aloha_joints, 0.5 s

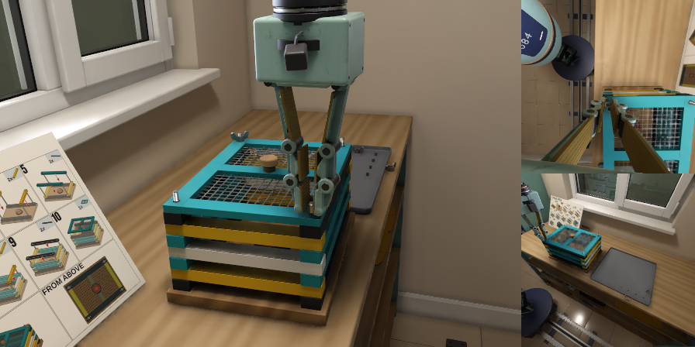R joints 4 25 145 -1 10 -117, 471 -32 204, 0 0 -100, 92 39 0, 15. Torso joints 252. Base. Camera 31 433 492, 71 -60 -37, -66 -75 -5
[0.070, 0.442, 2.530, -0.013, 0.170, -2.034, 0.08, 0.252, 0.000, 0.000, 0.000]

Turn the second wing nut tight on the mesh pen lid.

[0.070, 0.443, 2.528, -0.005, 0.171, -1.225, 0.00, 0.252, 0.000, 0.000, 0.000]
